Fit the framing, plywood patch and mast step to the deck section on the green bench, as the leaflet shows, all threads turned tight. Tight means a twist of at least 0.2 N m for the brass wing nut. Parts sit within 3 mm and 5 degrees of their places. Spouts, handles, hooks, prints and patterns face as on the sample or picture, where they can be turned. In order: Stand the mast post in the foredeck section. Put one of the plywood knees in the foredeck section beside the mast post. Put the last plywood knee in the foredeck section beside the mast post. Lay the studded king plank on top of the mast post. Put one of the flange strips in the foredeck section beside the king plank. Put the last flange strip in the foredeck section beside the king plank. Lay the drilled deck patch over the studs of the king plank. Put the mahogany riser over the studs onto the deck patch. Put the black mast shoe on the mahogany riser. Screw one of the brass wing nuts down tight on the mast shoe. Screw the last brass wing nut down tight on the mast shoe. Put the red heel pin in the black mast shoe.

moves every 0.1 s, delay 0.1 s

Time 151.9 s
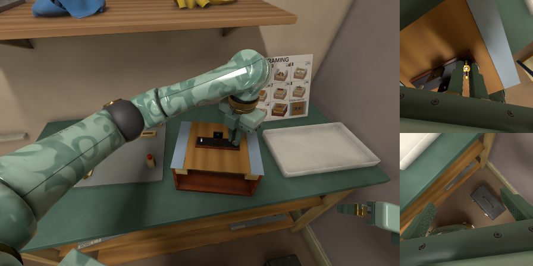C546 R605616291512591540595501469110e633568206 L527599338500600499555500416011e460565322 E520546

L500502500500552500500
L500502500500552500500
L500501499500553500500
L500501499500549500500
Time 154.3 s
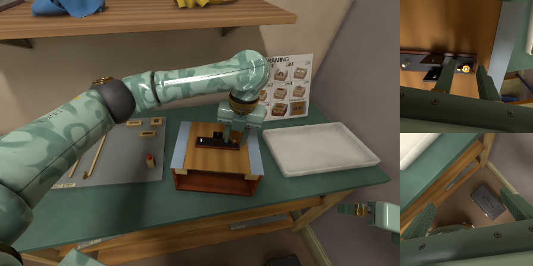C546 R605616291512591540595501469110e633568206 L527600338499600499600501507036e456552326 E520546

L500499500500445500500
L500500499500445500500e499489501
L500500499500444500500
L500499499500444500500
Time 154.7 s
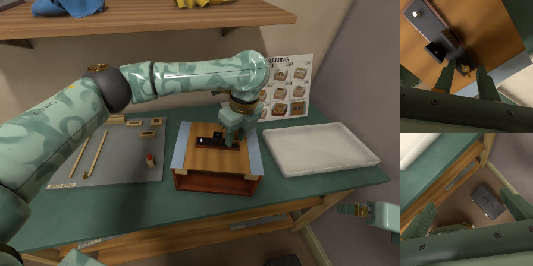C546 R605616291512591540595501469110e633568206 L527600338499600500570501572036e456547327 E520546

L500499500500444500500
L500499500500445499500
L500499499500445499500
L500499499500444500500
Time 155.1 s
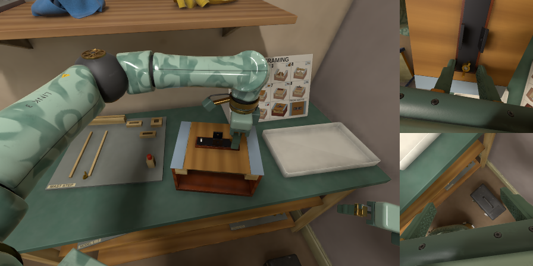C546 R605616291512591540595501469110e633568206 L527600337499600500483500599036e456540327 E520546

L500499500500444500500
L500500500500445500500
L500500499499445499500
L500499499500444499500
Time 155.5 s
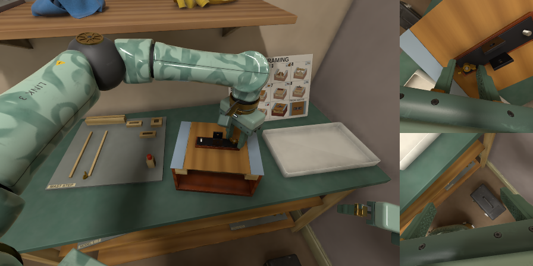C546 R605616291512591540595501469110e633568206 L527600338499600499421500562036e457533327 E520546

L499499500500444500500
L500499499500445500500
L500499499500445499500
L500499499500444499500
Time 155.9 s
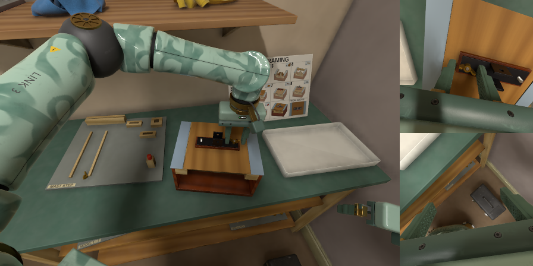C546 R605616291512591540595501469110e633568206 L527600337499600500401499483036e458526325 E520546

L500499500499456500500
L500499500499479500500
hold
hold
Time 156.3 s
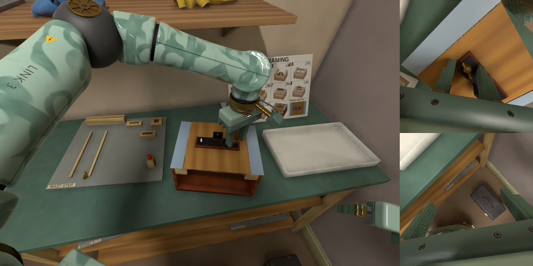C546 R605616291512591540595501469110e633568206 L527600338499600499416499446036e460523325 E520546

L499500500501500500464
hold
L500499499
hold
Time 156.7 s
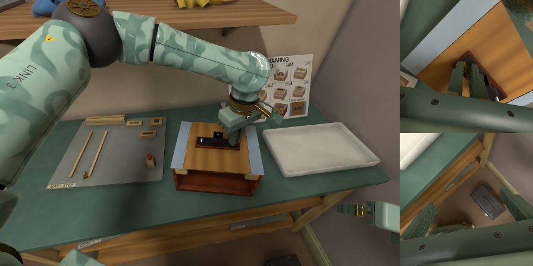C546 R605616291512591540595501469110e633568206 L527600337499600500416499446011e460523325 E520546

L501499500500513500500
L501500500500535500500
L500501500500551500500
L500501500500556500500
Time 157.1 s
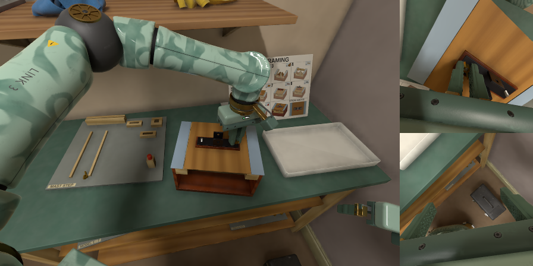C546 R605616291512591540595501469110e633568206 L527600338499600500401499487011e458527326 E520546

L500502500500556500500
L501502500500556500500
L501502500500557500500
L501502500500557500500
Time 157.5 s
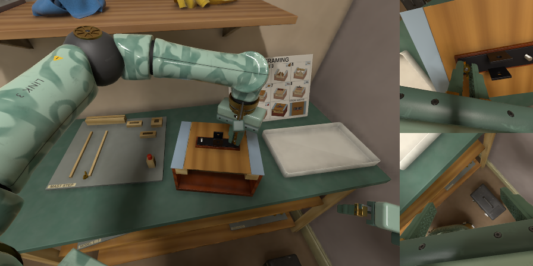C546 R605616291512591540595501469110e633568206 L527600338499600499424500565011e457534327 E520546

L501502500500556500500
L501502500500556500500
L501502500500557500500
L501502500500557500500
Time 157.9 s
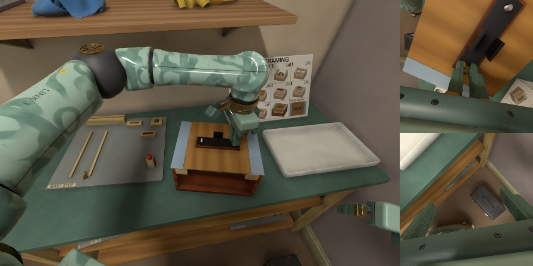C546 R605616291512591540595501469110e633568206 L527600338499600499497501600011e456541327 E520546

L501502500500557500500
L500502500501557500500
L500502499501556500500
L500502499500556500500
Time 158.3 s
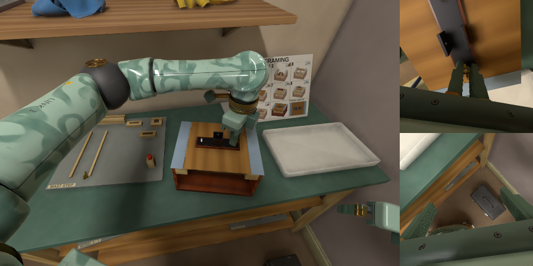C546 R605616291512591540595501469110e633568206 L527600338499600499572501569011e456547327 E520546

L500502499500557500500
L500502499500557500500
L500502499500557500500
L500502499500557500500
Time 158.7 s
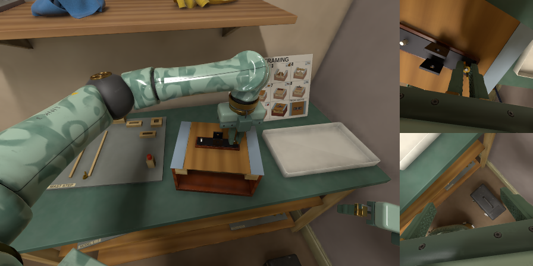C546 R605616291512591540595501469110e633568206 L527600338499600499598501482011e456553326 E520546

L500502499500556500500
L500502499500556500500e504519495
L499502499500557500500
L499502499500557500500
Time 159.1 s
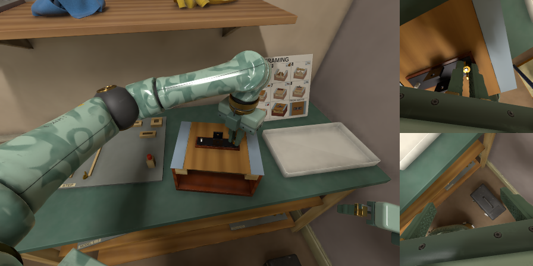C546 R605616291512591540595501469110e633568206 L527600338499600500561500421011e458560324 E520546

L499502499500557500500
L499501499500557500500
L499501499499556500500e507518493
L499500500499556500500
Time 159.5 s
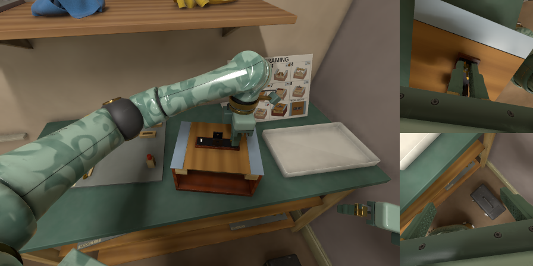C546 R605616291512591540595501469110e633568206 L527600338499600499482499402011e460566322 E520546

L499500500500544500500
L499500500500522500500
hold
hold
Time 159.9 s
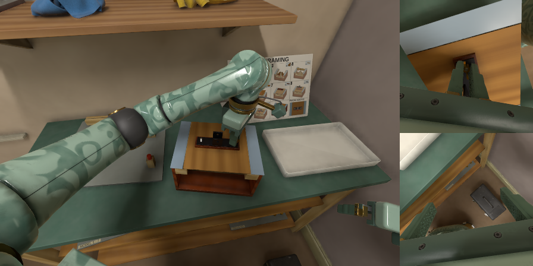C546 R605616291512591540595501469110e633568206 L527600338500600499445499417011e461569320 E520546

L499500500500500500525
hold
L500499499
hold
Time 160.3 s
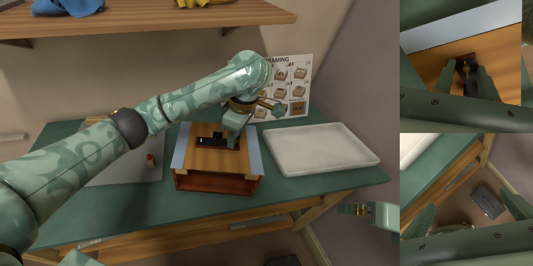C546 R605616291512591540595501469110e633568206 L527600338499600499445499417036e461569320 E520546

L500499499500496500500
L500500500500477500500
L500499500500456500500
L500499500500446500500e495487506
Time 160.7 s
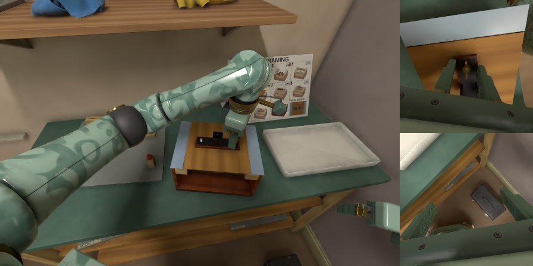C546 R605616291512591540595501469110e633568206 L527600338499600499486499401036e460566322 E520546

L499499500501444500500
L499499500501444500500
L500499500500445500500
L500499500500445500500
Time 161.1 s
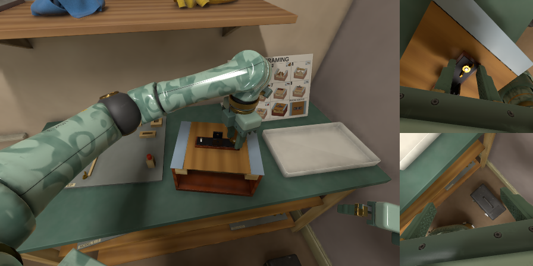C546 R605616291512591540595501469110e633568206 L527600338499600499564500423036e458559324 E520546

L500499499500444499500
L500499499500444499500
L500499500500444500500
L500499500500445500500e499488502
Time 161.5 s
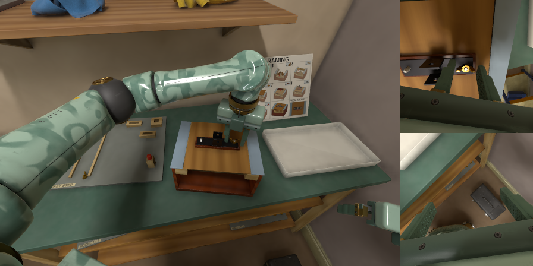C546 R605616291512591540595501469110e633568206 L527600338499600500599501486036e456552326 E520546

L500499500500445500500
L499499499500444500500
L499499499500444500500
L500500499500444500500
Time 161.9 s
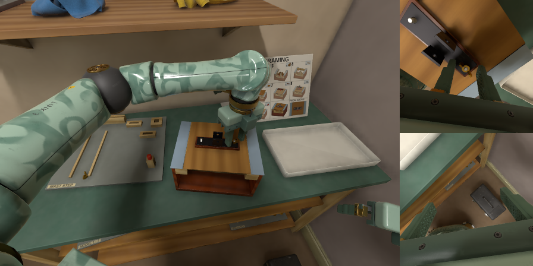C546 R605616291512591540595501469110e633568206 L527600338499600500577501564036e456547327 E520546

L500500500500444500500
L500499500500445499500
L500499500500445499500
L500499499500444500500
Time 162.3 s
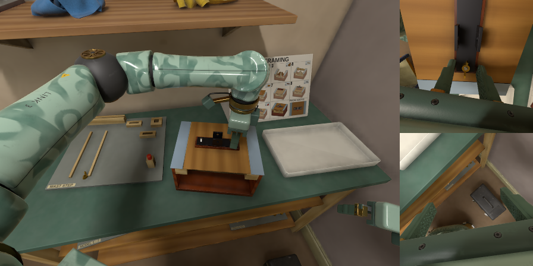C546 R605616291512591540595501469110e633568206 L527600338499600500493500600036e456540327 E520546

L500499499499444500500
L500499499500445499500
L500499499500445499500
L500499500500444500500
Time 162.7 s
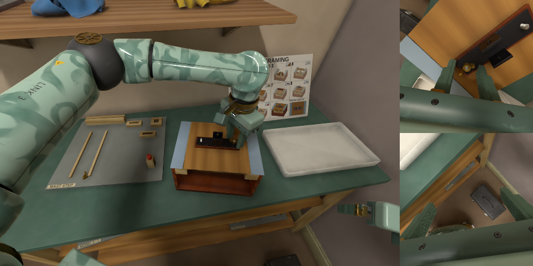C546 R605616291512591540595501469110e633568206 L527600337500600500428500570036e456533327 E520546

L500499500499444500500
L500500499499445499500
L500500499500445499500
L500499499500444500500
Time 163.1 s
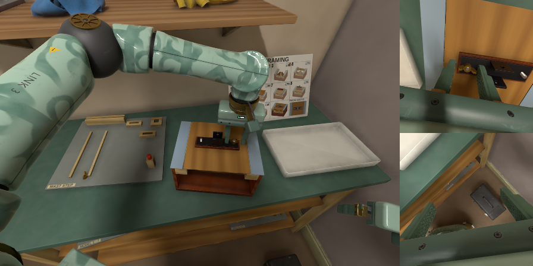C546 R605616291512591540595501469110e633568206 L527600337500600499400500493036e458527325 E520546

L500499500500448500500
L500499500500468500500
L499499500500489500500
hold
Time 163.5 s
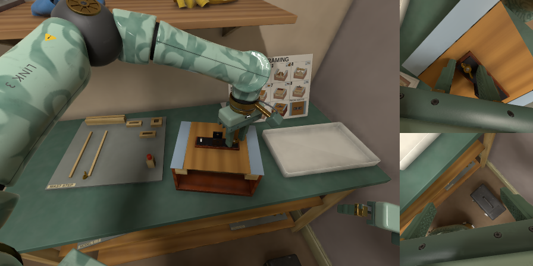C546 R605616291512591540595501469110e633568206 L527600338499600500416499446036e460522324 E520546

L500500499500500500464
L500500499
hold
hold
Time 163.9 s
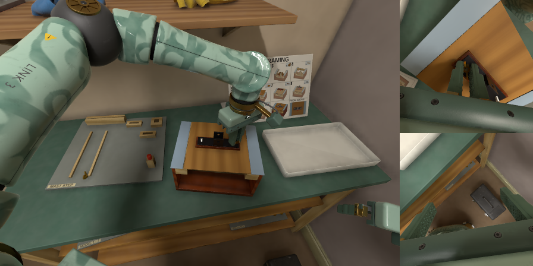C546 R605616291512591540595501469110e633568206 L527600338499600500416499446011e460522324 E520546

L500499500500504500500
L500500500500523500500
L500500500500544500500
L500501500500554500500
